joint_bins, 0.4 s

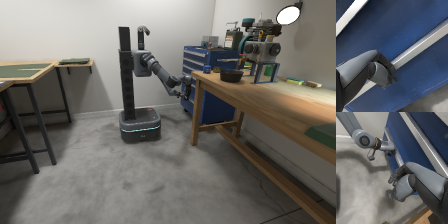R joints 35 47 -53 104 60 -63 11, 518 -102 485, -27 -7 -96, 67 70 -25, 20, tips 17 29 124, 25 65 125, 6 65 124, -14 66 121. L joints 44 25 -103 45 -40 -46 148, 653 130 332, 53 1 -85, -85 -2 -53, 4, tips 17 -36 124, 24 -58 125, 6 -54 123, -14 -58 121. Torso joints 345. Base. Camera -228 -1806 1126, 28 86 -42, 96 -29 3

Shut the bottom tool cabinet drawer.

126 130 129 132 125 128 132 53 128 128 128 128 128 128 128 128 128 128 128 128 127 132 129 137 129 123 124 30 128 129 128 128 127 128 128 123 129 128 127 128 128 128 128 128
